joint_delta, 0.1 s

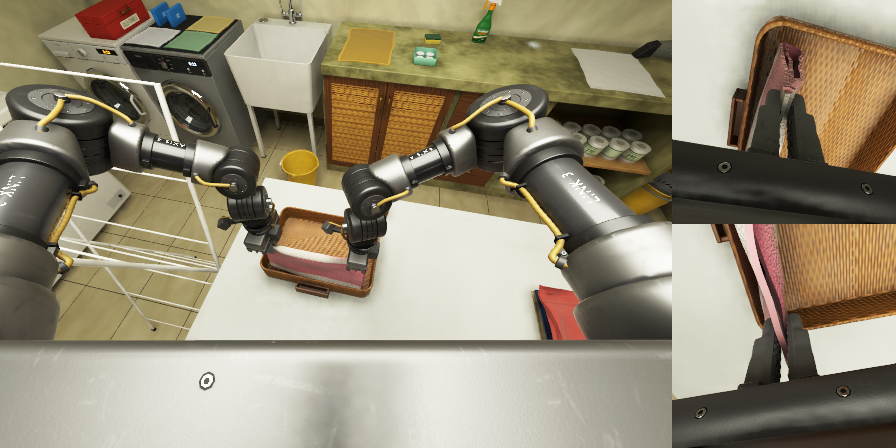R joints 84 5 -117 109 -66 -14 -65, 385 -57 160, -1 0 -100, 98 -20 -1, 8. L joints 86 24 -119 110 -62 -13 72, 435 186 160, 0 0 -100, 98 -20 0, 8. Torso joints 910. Base. Head 0 58. Camera 119 1 791, 53 0 -85, 0 -100 0

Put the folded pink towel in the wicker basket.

R484509494465518506456498 L485488497457506513473496 B500500500
